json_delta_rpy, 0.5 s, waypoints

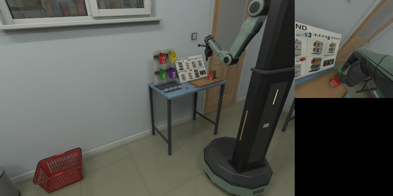R 665 -19 259, 2 -4 -100, 76 -65 4, 5, tips 20 39 149, 21 73 150, 8 52 90, -13 48 79. Base. Camera -875 985 622, 89 -16 -43, -21 -98 -8

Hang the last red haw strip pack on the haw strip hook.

{"arm": {"position": {"x": -6.0, "y": -72.0, "z": -65.9}, "rotation": {"roll": -0.7, "pitch": -2.8, "yaw": -26.0}, "thumb": {"thumb_x": 0.1, "thumb_y": 0.5, "thumb_z": -0.6}, "index": {"index_x": -0.1, "index_y": 0.5, "index_z": 0.1}, "middle": {"middle_x": 0.1, "middle_y": -0.1, "middle_z": 0.3}, "ring": {"ring_x": 0.0, "ring_y": 0.0, "ring_z": 0.1}}}
